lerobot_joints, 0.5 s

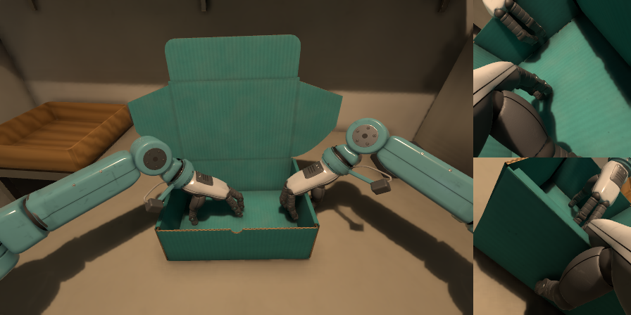R joints 76 38 -59 85 96 -79 -48, 534 -147 42, -1 -1 -100, 2 100 -1, 4, tips 16 37 123, 25 55 125, 4 56 125. L joints 75 29 -65 88 84 -64 -28, 540 51 19, 2 -4 -100, -22 98 -4, 95, tips 17 4 123, 22 -106 124, 5 -107 125. Torso joints 243. Base. Head 0 36. Camera 181 0 452, 81 0 -58, 0 -100 0
{"right_j1.pos": 75.5, "right_j2.pos": 37.5, "right_j3.pos": -58.7, "right_j4.pos": 85.3, "right_j5.pos": 96.1, "right_j6.pos": -78.6, "right_j7.pos": -48.4, "right_grip.pos": 4, "right_thumb_x.pos": 16.2, "right_thumb_y.pos": 36.6, "right_thumb_z.pos": 123.1, "right_index_x.pos": 24.8, "right_index_y.pos": 54.6, "right_index_z.pos": 125.1, "right_middle_x.pos": 4.2, "right_middle_y.pos": 55.7, "right_middle_z.pos": 125.0, "left_j1.pos": 75.1, "left_j2.pos": 29.2, "left_j3.pos": -65.4, "left_j4.pos": 88.2, "left_j5.pos": 84.3, "left_j6.pos": -64.4, "left_j7.pos": -27.9, "left_grip.pos": 99, "left_thumb_x.pos": 16.9, "left_thumb_y.pos": 3.8, "left_thumb_z.pos": 123.4, "left_index_x.pos": 21.5, "left_index_y.pos": -106.1, "left_index_z.pos": 124.1, "left_middle_x.pos": 5.2, "left_middle_y.pos": -106.9, "left_middle_z.pos": 125.0, "t1.pos": 243.0, "forward.pos": 0.0, "left.pos": 0.0, "turn_left.pos": 0.0, "pan.pos": -0.1, "tilt.pos": 35.6}

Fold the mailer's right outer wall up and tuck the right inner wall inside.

{"right_j1.pos": 73.5, "right_j2.pos": 37.0, "right_j3.pos": -58.6, "right_j4.pos": 83.5, "right_j5.pos": 95.5, "right_j6.pos": -77.1, "right_j7.pos": -50.9, "right_grip.pos": 0, "right_thumb_x.pos": 17.5, "right_thumb_y.pos": 50.0, "right_thumb_z.pos": 118.6, "right_index_x.pos": 20.3, "right_index_y.pos": 43.5, "right_index_z.pos": 120.8, "right_middle_x.pos": 4.7, "right_middle_y.pos": 49.3, "right_middle_z.pos": 121.7, "left_j1.pos": 74.3, "left_j2.pos": 28.2, "left_j3.pos": -67.1, "left_j4.pos": 85.9, "left_j5.pos": 83.3, "left_j6.pos": -64.8, "left_j7.pos": -28.3, "left_grip.pos": 100, "left_thumb_x.pos": 18.9, "left_thumb_y.pos": 7.1, "left_thumb_z.pos": 123.0, "left_index_x.pos": 21.4, "left_index_y.pos": -105.3, "left_index_z.pos": 123.9, "left_middle_x.pos": 0.5, "left_middle_y.pos": -108.4, "left_middle_z.pos": 126.6, "t1.pos": 242.2, "forward.pos": 0.0, "left.pos": -0.2, "turn_left.pos": 0.0, "pan.pos": -0.1, "tilt.pos": 35.7}
